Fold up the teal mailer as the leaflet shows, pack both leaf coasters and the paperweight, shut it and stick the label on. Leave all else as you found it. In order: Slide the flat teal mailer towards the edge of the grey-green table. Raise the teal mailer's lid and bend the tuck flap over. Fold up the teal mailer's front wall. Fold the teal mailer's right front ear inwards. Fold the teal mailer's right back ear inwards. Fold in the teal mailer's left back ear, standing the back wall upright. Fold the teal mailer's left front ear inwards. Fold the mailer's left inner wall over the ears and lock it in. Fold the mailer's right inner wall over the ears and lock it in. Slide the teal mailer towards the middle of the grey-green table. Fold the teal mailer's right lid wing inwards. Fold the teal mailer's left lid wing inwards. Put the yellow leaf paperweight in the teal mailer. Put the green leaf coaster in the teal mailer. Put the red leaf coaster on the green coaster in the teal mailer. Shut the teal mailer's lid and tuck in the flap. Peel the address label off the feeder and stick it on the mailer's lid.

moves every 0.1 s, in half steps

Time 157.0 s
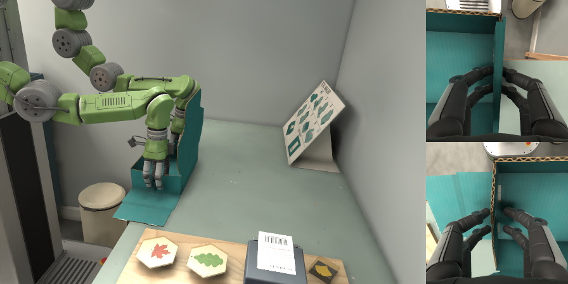C524 R466629460500600495515505599022t518481646i518519646m482518646r482481646e390566451 L476630520490599507516495599004t518508644i518489643m482489641r482507642e409568537

R496418490517506492500
R492418480521512494500
R487444471524518502500
R486468467525524509500
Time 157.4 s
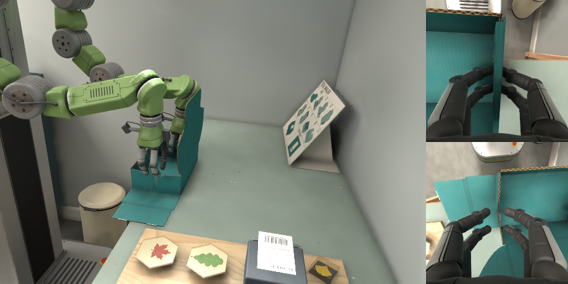C524 R464615457504600509523490597022t518481646i518519646m482518646r482481646e386562448 L476630520490599507516495599004t518508644i518489643m482488641r482507642e409568537

R487484466525528512500
R487492466525528512500
R486492467525528512500
R486492467525528512500
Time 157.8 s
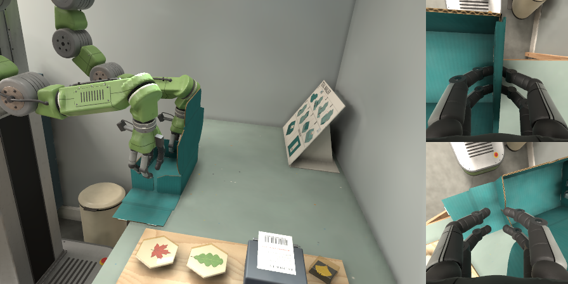C524 R461612450500596527543476587022t518481646i518519646m482518646r482481646e385559444 L476630520490599507516495599004t518508644i518489643m482488641r482507642e409568537

R486492467524528511500e501494483 Le507498499
R486494467522526512500e501494483
R486494467524526514500e502490482 Le506504497
R486494467525528512500
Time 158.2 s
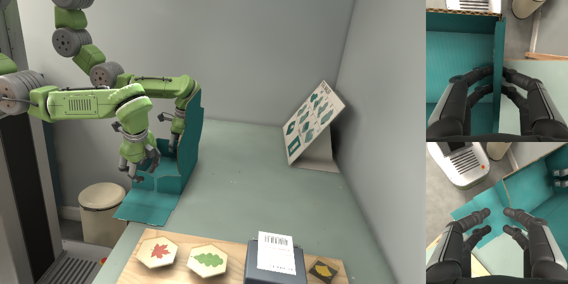C524 R457610443499590544561466571022t518481646i518519646m482518646r482481646e385557440 L476630520490599507516495599004t518508644i518489643m482488641r482507642e409567537

R486494467524528511500
R486492467524528511500
R484494468525526512500
R484500471522528512500
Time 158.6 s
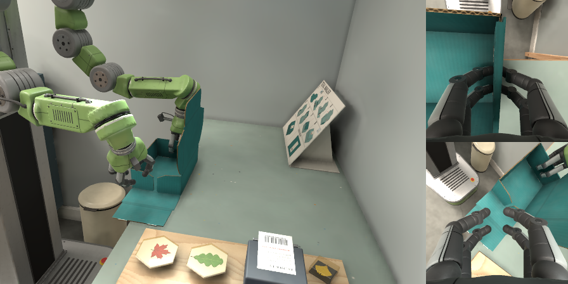C524 R454608437503580560577460550022t518481646i518519646m482518646r482481646e385555436 L476630520490599507516495599004t518508644i518489643m482488641r482507642e409568537

R484508474521528511500
R482514478522530509500
R482518481522530509500
R482522481520530509500
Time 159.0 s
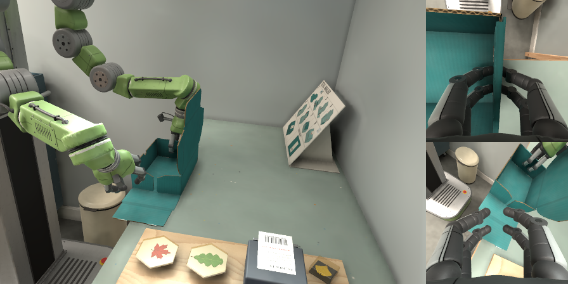C524 R450610432511570571588460526022t518481646i518519646m482518646r482481646e383555434 L476630520490599507516495599004t518508644i518489643m482489641r482507642e409568537

R482522481520532509500
R482522481521532508500
R482522481521530508500
R484520482520530509500
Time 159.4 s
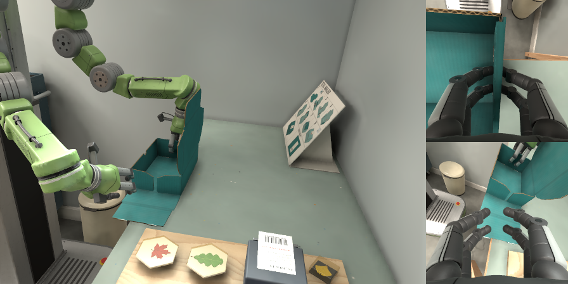C524 R447615427524560576593463499022t518481646i518519646m482518646r482481646e380557432 L476630520490599507516495599004t518508644i518489643m482489641r482507642e409568537

R482520484521532511500
R482520484520532509500
R481522482521530508500
R481522482521530508500
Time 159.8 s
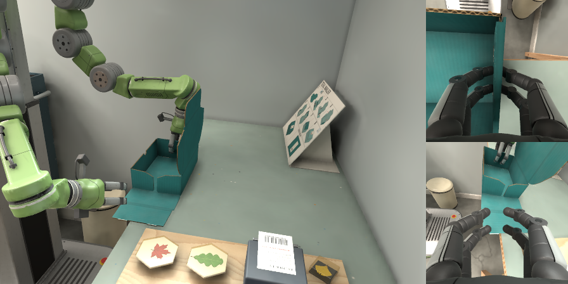C524 R443619423538550578592472473022t518481646i518519646m482518646r482481646e377559432 L476630520490599507516495599004t518508644i518489643m482488641r482507642e409568537

R484520482520530509500
R482520484520532509500
R482524484520532509500
R482534489518532508500
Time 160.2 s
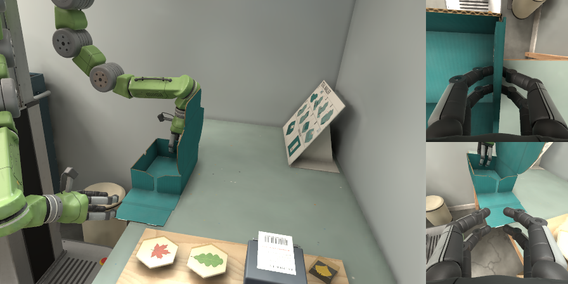C524 R440623419553541574584483449022t518481646i518519646m482518646r482481646e374561432 L476630520490599507516495599004t518508644i518489643m482489641r482507642e409568537

R483546497515534508500
R481560504512536510500
R483566508511536509500
R483570508510536507500
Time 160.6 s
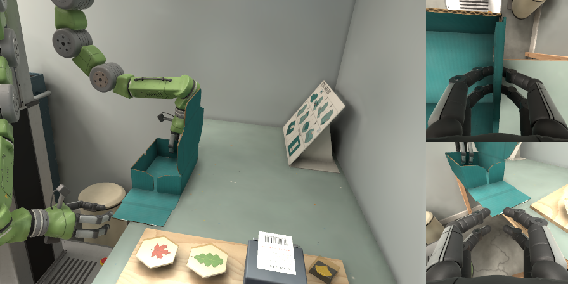C524 R436635419568537563570495428022t518481646i518519646m482518646r482481646e371565436 L476630520490599507516495599004t518508644i518489643m482488641r482507642e409568537

R484564507508534509500
R491542505504522507500
hold
R501502501
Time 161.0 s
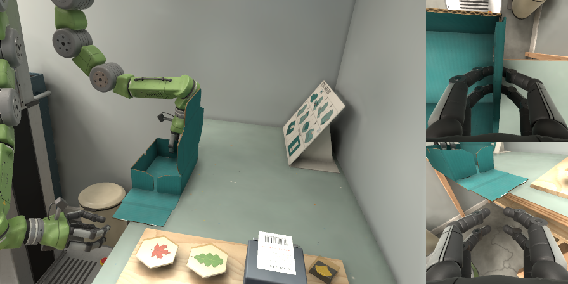C524 R434644419576537553557500418022t518481646i518519646m482518646r482481646e369568439 L476630520490599507516495599004t518508644i518489643m482488641r482507642e409568537

hold
R503502506
R520512522
R537520539
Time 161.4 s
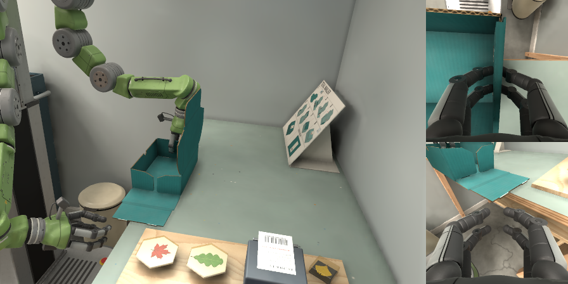C524 R436645421576537553557500418022t518481646i518519646m482518646r482481646e369569440 L476630520490599507516495599004t518508644i518489643m482489641r482507642e409568537

R539516548
R532500544
R519468523497498503500
R510440502494492503500
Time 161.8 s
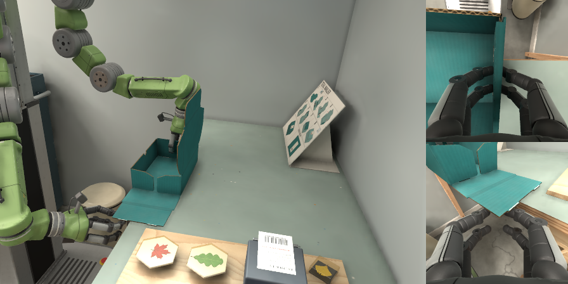C524 R442646428576538553558500418022t518481646i518519646m482518646r482481646e367568445 L476630520490599507516495599004t518508644i518489643m482489641r482507642e409568537

R507444496487484498500
R513464499479476492500
R517478501475472488500
R517480501474472486500
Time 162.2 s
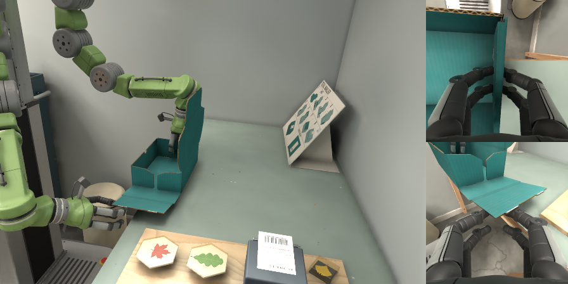C524 R444635428568543559569487429022t518481646i518519646m482518646r482481646e367565445 L476630520490599507516495599004t518509644i518489643m482489641r482508642e409568537

R515480502475472488500
R517478503475470488500
R517482506476470486500
R515484505476470484500
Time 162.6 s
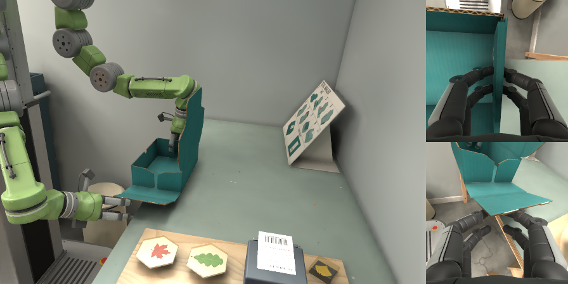C524 R447632429560549564580469449022t518481646i518519646m482518646r482481646e369565443 L476630520490599507516495599004t518509644i518489643m482489641r482508642e409568537

R515484505476470484500
R515484505476470486500
R517486506476470486500
R517486506478470485500
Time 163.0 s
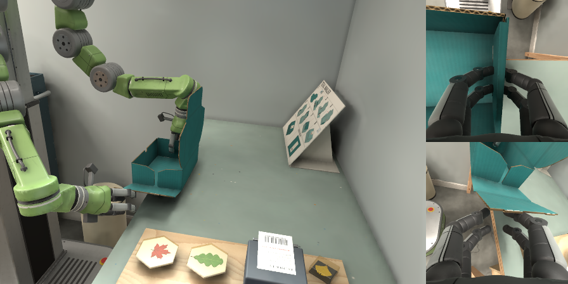C524 R450629429552553567584455470022t518481646i518519646m482518646r482481646e372564441 L476630520489599507516495599004t518509644i518489643m482489641r482508643e409568537

R515486508479468484500
R515486508481468485500 Lm500520492
R517486509481468485500
R517484509481468482500
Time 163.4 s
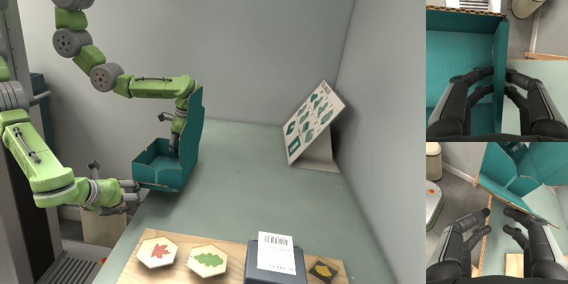C524 R453626431542558570581441501022t518481646i518519646m482518646r482481646e375564438 L476630520489599507516495599004t518509644i518489643m482489641r482508643e409568537

R515486510481468482500
R515486510482468484500
R517486512484468482500i500500501
R517486512484468482500
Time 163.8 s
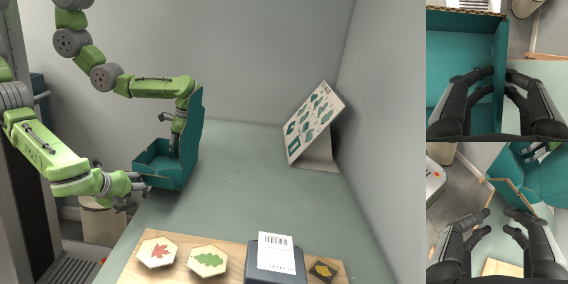C524 R456623433533563571569433527022t518481646i518519647m482518646r482481646e378564436 L476630520489599507516495599004t518509644i518489643m482489641r482508643e409568537

R517486512484468482500
R517486512484468482500i500501500
R514488515485466484500
R512488516486466483500
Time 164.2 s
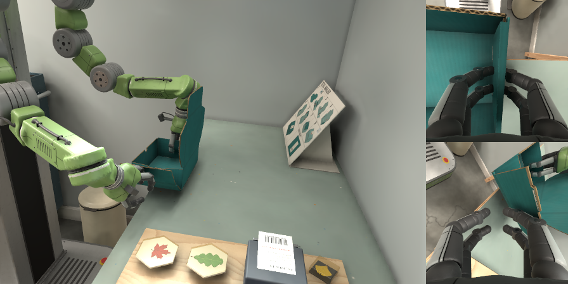C524 R459620435524567570552430549021t518481646i518518647m482518646r482481646e382563435 L476630520489599507516495599004t518509644i518489643m482489641r482508643e409568537

R514488517486466483500i500502500
R514486517486466483500
R512486519486466483500
R511488520488468481500i500502500
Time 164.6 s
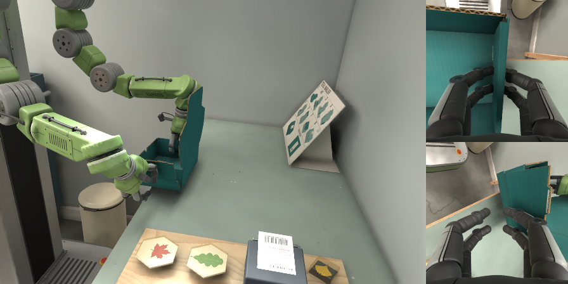C524 R461618438517571569531430564021t518481646i518518647m482518646r482481646e386562435 L476630520489599507516495599004t518509644i518489643m482489641r482508643e409568537

R510492531495474480500
R508494544501482480500i500503500
R507496548505490487500
R508498547
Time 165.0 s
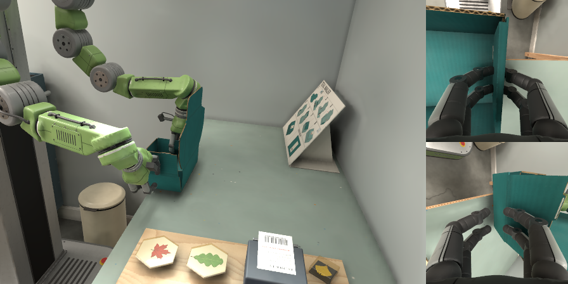C524 R463616446515570570509429570022t518481646i518519646m482518646r482481646e385563437 L476630520489599507516495599004t518509644i518489643m482489641r482508643e409568537

R508500544i500502501
R507502540501500499500
R506506536i500501501
R505508534500502500500
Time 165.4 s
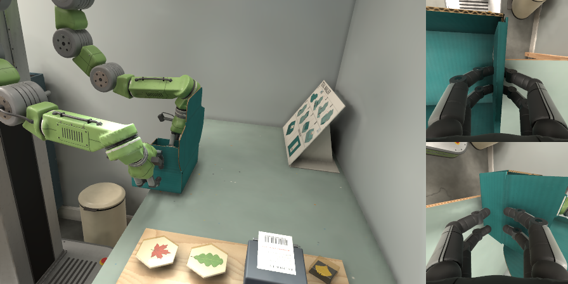C524 R464617454515569570508428569022t518481646i518519647m482518646r482481646e384564439 L476630520489599507516495599004t518509644i518489643m482489641r482508643e409568537

R505510531493502501500
R506512530484502504500m500503501
R505512528476502503500i500509503m500507502
R503512527470502506500i500513505m500510504
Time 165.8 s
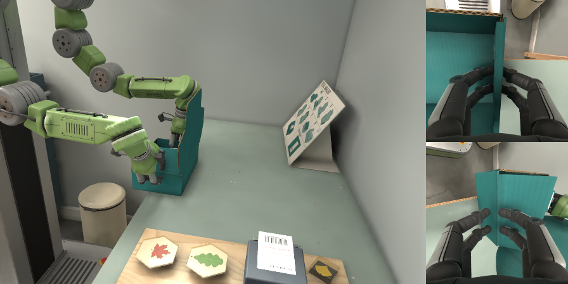C524 R465618458515575565510434574013t518481646i518510643m482511643r482481646e383564442 L476630520489599508516494599004t518509644i518489643m482489641r482508643e409568537

R503516524466502507500i500515506m500512504
R502518523463502507500i500517507m500514505
R501518518463504507500i500519507
R501518516464504506500i500522508m500499500
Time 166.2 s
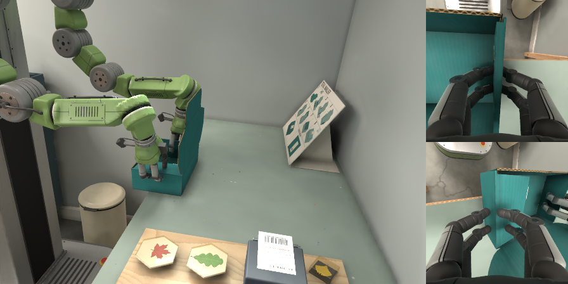C524 R466619460511590542513457589011t518481646i518508641m482524648r482481646e383563444 L476630520490599507516494599004t518509644i518489643m482489641r482508643e409568537

R500520511464504506500i500526510m500496499
R500524511466502507500i500528511
R501526510469502507500i500531511
R500530508469504507500i500534511m500497499
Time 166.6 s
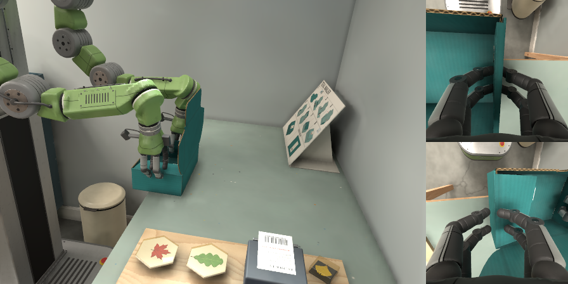C524 R466618460507598520515479597011t518481646i518508641m482521647r482481646e385562447 L476630520490599507516494599004t518509644i518489643m482489641r482508643e409568537

R498538507469504507500i500535511m500497500
R500546506471504508500i500537510m500496500
R500554506478504509500i500539510 L496516501
R500564503i500541510m500496502 Lm500521491
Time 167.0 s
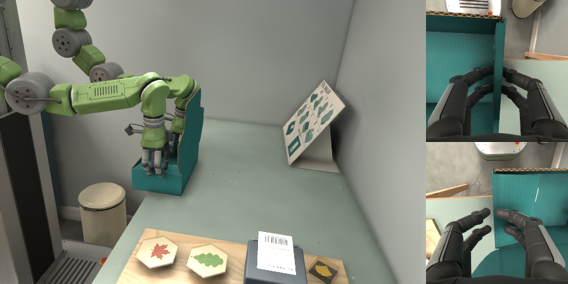C524 R466618461505600504516495599009t518481646i518506640m482521644r482481646e388561450 L476630520490599507515495599004t518509644i518489643m482489642r482508643e409568536

R499572499493504507500i500544510
R509506497501500501500t500498500i500549511m500499505r500499500 L509504497501500501500
Ri500552511m500501507
Ri500539504m500501504
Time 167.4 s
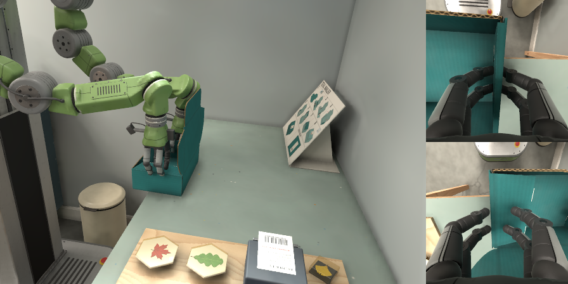C524 R467619462503600504515495599047t518480646i518542650m482518647r482480646e389560450 L477630520491599507515494599004t518509644i518489643m482488642r482508643e409568536

Ri500496499m500502500
Ri500474498m500503500 L494504503500500503500
Ri500471498
Ri500481497m500502500 Lm500522490
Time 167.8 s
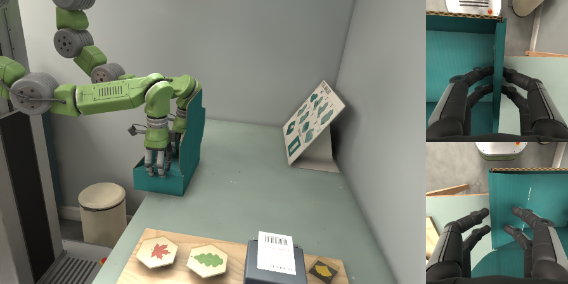C524 R468619462503600504516496599039t518479646i518534649m482520647r482480646e389560450 L478630520491599507515495599004t518509644i518489643m482488642r482508643e409568537

Ri500491498 L496506501
Ri500495498
Ri500493498
Ri500490497
Ri500490498
hold
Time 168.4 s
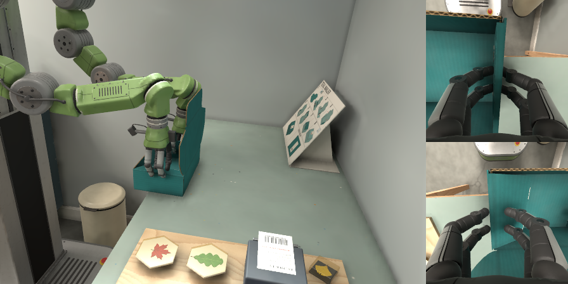C524 R467619462503600504516496599025t518479646i518520646m482521647r482479646e389560450 L478630520491599507515495599004t518509644i518489643m482488642r482508643e409568537

Ri500492499
R497504497i500494500
Ri500495500
Ri500497500
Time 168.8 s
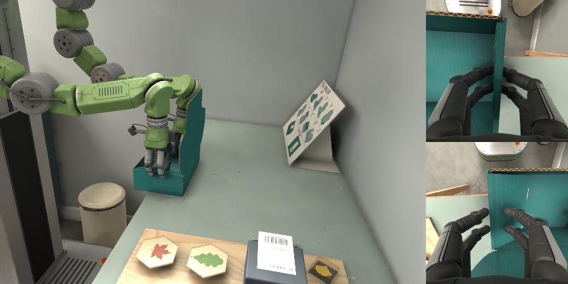C524 R467619462503600504516496599025t518479646i518520647m482521647r482479646e389560450 L478630520491599507515495599004t518509644i518489643m482488642r482508643e409568537

Ri500499500
Ri500500501
hold
hold
Ri500503499
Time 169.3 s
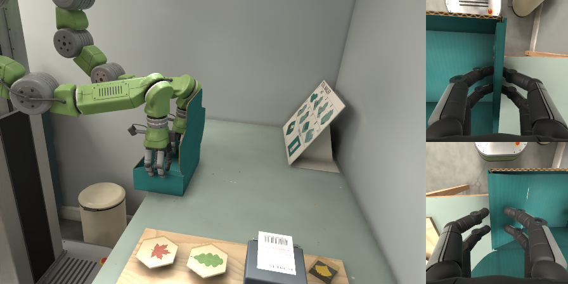C524 R467619462503600504516496599025t518479646i518520647m482521647r482479646e389560450 L478630520491599507515495599004t518509644i518489643m482488642r482508643e409568537

R496504498497500500500t500499500i500502499r500499500
R494504500496502496500
R491504503497504494500
R491510503497504497500i500502501 Lt500485492m500523489r500477488
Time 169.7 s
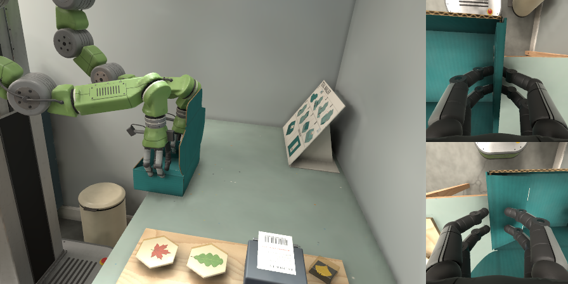C524 R467619462506600502517497598027t518478646i518521645m482521647r482478646e387561450 L478630520491599507515495599004t518509644i518489643m482488642r482508643e409568537

R496516501
R499520501497500503500
R499520501496500504500t500501500i500502502
R499520499494500503500t500503500i500498500m500495499r500505499
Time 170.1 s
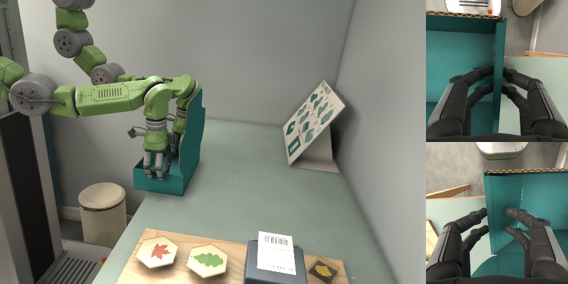C524 R467622463504600501518499598029t518477646i518522646m482521647r482477647e388561450 L478630520491599507515495599004t518509644i518489643m482489642r482508643e409568536

R497520500494500503500t500506498i500492498m500490497r500509497
hold
Rr500508498
Rt500503499i500497499m500495499r500506499
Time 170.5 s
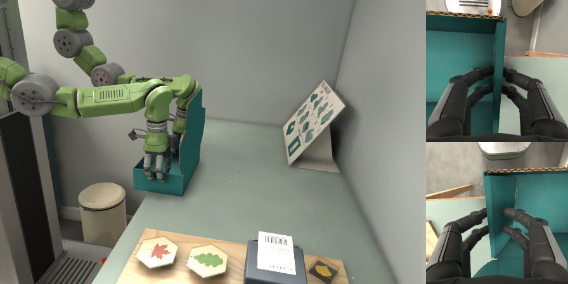C524 R467624463503600498518501598023t518480646i518518645m482518646r482480645e389562451 L478630520491599507515495599004t518509644i518489643m482489642r482508643e409568536

R497504500t500502500i500499500m500496499r500505500
R497506500m500497499r500504499e503490500 Le504486499
R497514497500500503500t500501500i500501500m500498499r500503499
R497522497m500499500r500502499
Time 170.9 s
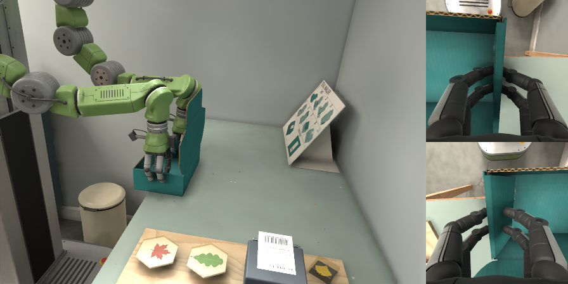C524 R467625463503600498518501598023t518480646i518519645m482517645r482480646e389560451 L478630520491599507516495599004t518509644i518489643m482489642r482508643e409566536

R497530497501502504500t501500500i500502500m500500501r500501500
R497526497t500499500i500502501m500501501
R497516497i500501500
R497508497m500498500
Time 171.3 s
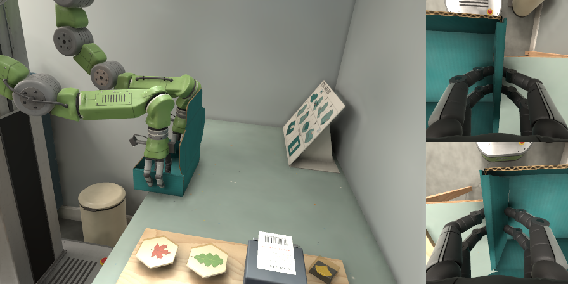C524 R467629463501600499518501598026t519479646i518521646m482520646r482480646e390561451 L478630520491599507516495599004t518509644i518489643m482489642r482508643e409566537

Rt500502499i500497499m500496499r500503499
Rt500500501i500501501m500502501r500498501
Rm500503501
Rt500499501
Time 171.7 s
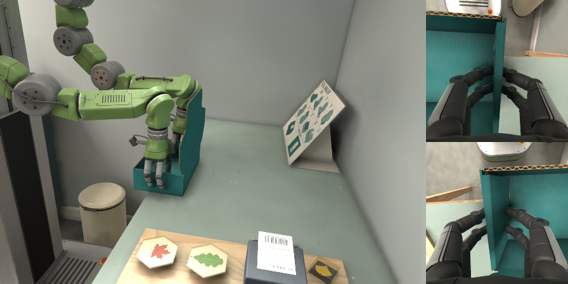C524 R467629462501600499518501598027t518479647i518522646m482522647r482479647e390561451 L478630520491599507516495599004t518509644i518489643m482489642r482508643e409566537

R497500497t500504500m500499500r500504500
R497500494499500501500t500506500m500499500r500505500
Rr500505500
R497500494t500501500r500505500
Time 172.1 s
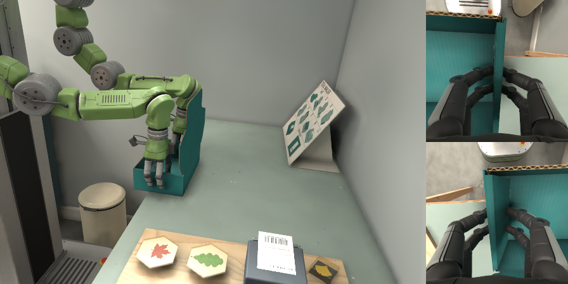C524 R466629462500600498518502598024t518483647i518523647m482523647r482483647e390561451 L478630520491599507516495599004t518509644i518489643m482489642r482508643e409566537

Rt500499500r500505500
R499498496r500505500 Lt501486492m500523488
Rt500503499i500495499m500494498r500504499
R499498499t500512496i500484495m500482494r500514494
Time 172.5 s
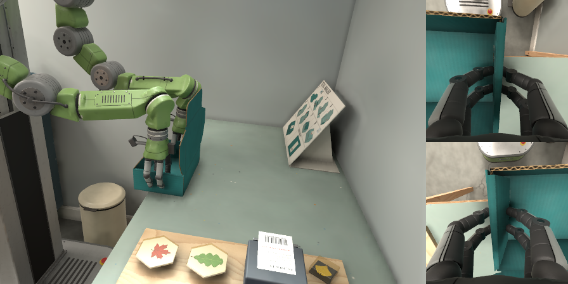C524 R466629461500600498518502598022t518485646i518523647m482523647r482487647e390561450 L478630520491599507516495599004t519509644i518489643m482489642r482508643e409566536

Rt500518492i500473489m500472488r500524487
Rt500518491i500470486m500469486r500528484
Rr500527485
Ri500473488
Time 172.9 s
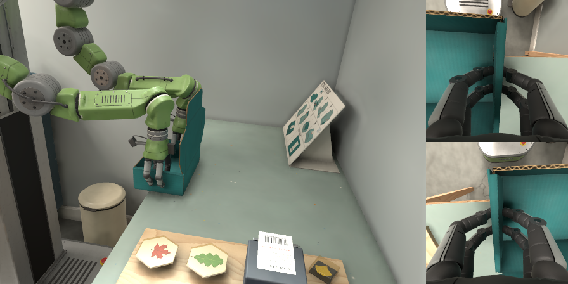C524 R466629461500600498518502598010t518489644i518515644m482515645r482490645e390561450 L478630520491599507516495599004t519509644i518489643m482489641r482508643e409566536

Ri500479491m500478490
Ri500485494m500484493r500522488
hold
Rm500483492
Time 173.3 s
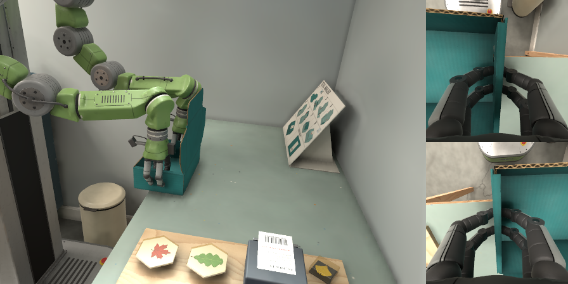C524 R466629461500600498518502598004t518492643i518511644m482512644r482492644e390561450 L478630520491599507516495599004t519509644i518489643m482489641r482508643e409566537

Ri500484493
R500500503t500511494i500487494m500485493r500519490
R500504503t500510495i500489495m500487494r500517491
R500508503t500509496i500490496m500488495r500516492
R500508503t500508496i500491496m500489495
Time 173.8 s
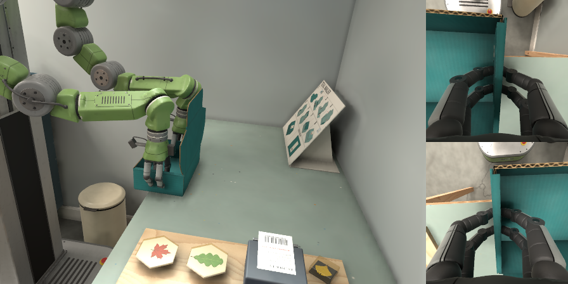C524 R466630460500600498518502598004t519491644i518512644m482512644r482492644e390562450 L478630520491599507516495599004t519509644i518489643m482489641r482508643e409566537

R500508503m500490496r500515493
R500512503t500508497i500492497
R500514503t500507497m500490496
R498516504501500501500r500514493
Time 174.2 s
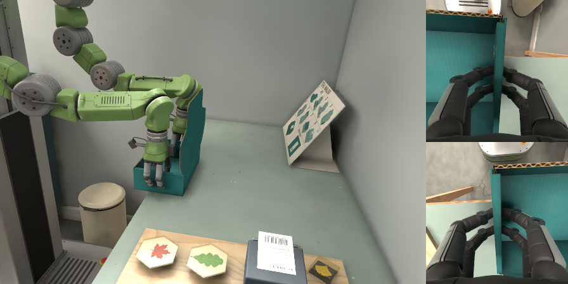C524 R466630460501600498518502598004t519491643i518512643m482512644r482492644e390562450 L478630520491599507515495599004t519509644i518489643m482489641r482508643e409566536

R498520504m500491496
R498522504i500490496m500489495r500513494
R498522504m500489496r500513495
R498524504
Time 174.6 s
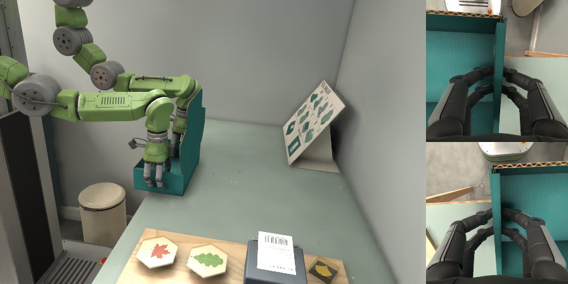C524 R466631461501600498518501598004t519491643i518511643m482512643r482492643e390562450 L478630520491599507515495599004t519509644i518489643m482489641r482508643e409566536

hold
Lt499486493
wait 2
R497512503 L497502500
R497504503 L497498500
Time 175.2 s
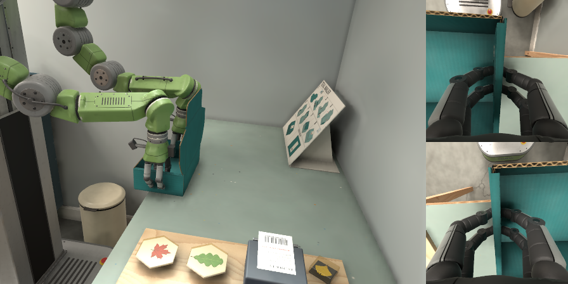C524 R466631461501600498518501598004t519491644i518511643m482512643r482491644e390562450 L477630520491599507515494599004t518509644i518489643m482489641r482508643e409566536

R497498503 L497496500
R497492503 L497492500
R497492503
R497496503
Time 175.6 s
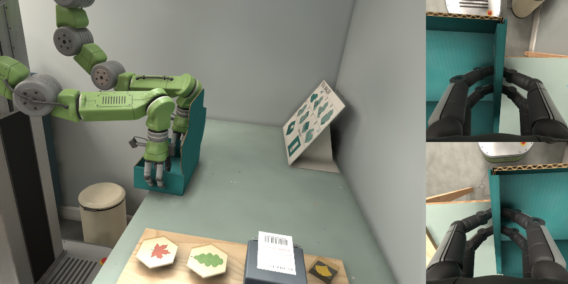C524 R466630461500600498518502598005t519491644i518511643m482512644r482491644e390561450 L477629520490599507515494599004t518509644i518489643m482489642r482508643e409566537

hold
hold
hold
B505500500
B513499500
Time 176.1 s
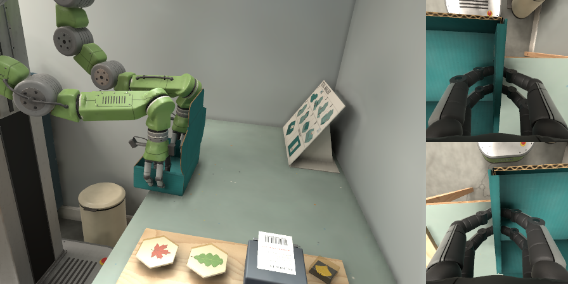C524 R466630461500600498518502598005t519491644i518511643m482512644r482491644e391561450 L477629520490599507515494599004t518509645i518489643m482489642r482508643e410566536

B522498500
Lt501486493m500523488r500475486 B531497500
B540497500
B546497500
